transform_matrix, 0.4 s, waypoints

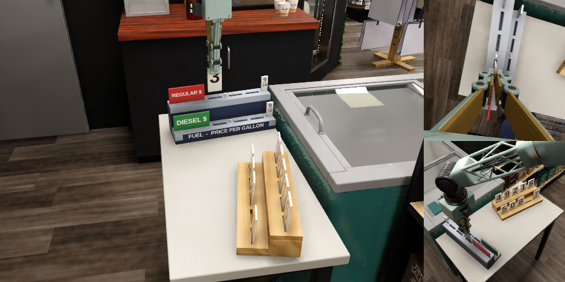R 831 542 218, 0 0 -100, 12 -99 0, 2. Camera 646 -642 668, 12 84 -52, 99 -16 -2
matrix: 0.993 0.116 0.001 0.831 0.116 -0.993 0.001 0.542 0.001 -0.001 -1.000 0.218; gripper: 0.002

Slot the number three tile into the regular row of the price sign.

matrix: 0.993 0.117 0.000 0.831 0.117 -0.993 0.001 0.540 0.001 -0.001 -1.000 0.212; gripper: 0.000
